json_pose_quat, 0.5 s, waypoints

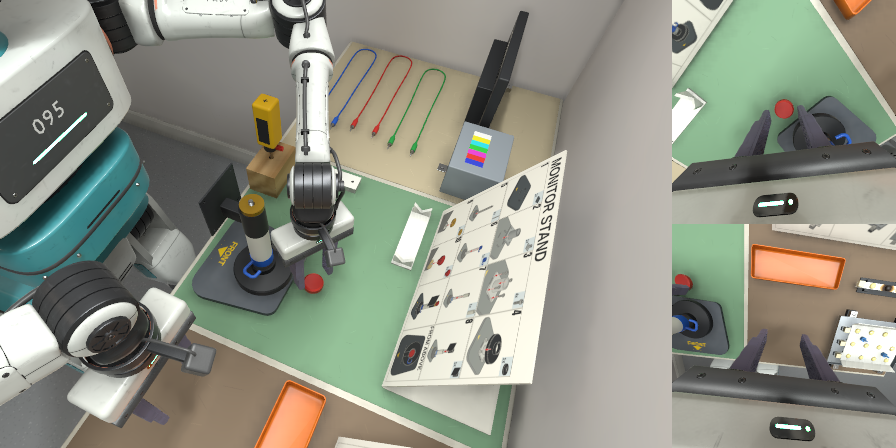R 380 -200 178, 0 0 -100, -8 -100 0, 62. L 467 83 58, 0 0 -100, -63 -78 0, 50. Base. Camera 607 -271 770, -16 55 -82, 94 33 4
{"right": {"position": [0.380, -0.200, 0.178], "rotation": [0.000, -0.999, 0.038, -0.002], "gripper": 0.062}, "left": {"position": [0.467, 0.083, 0.058], "rotation": [0.001, -0.943, 0.332, 0.000], "gripper": 0.050}, "base": [0.000, 0.000, 0.000]}

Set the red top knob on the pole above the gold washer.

{"left": {"position": [0.467, 0.083, 0.023], "rotation": [0.001, -0.943, 0.332, -0.002]}}
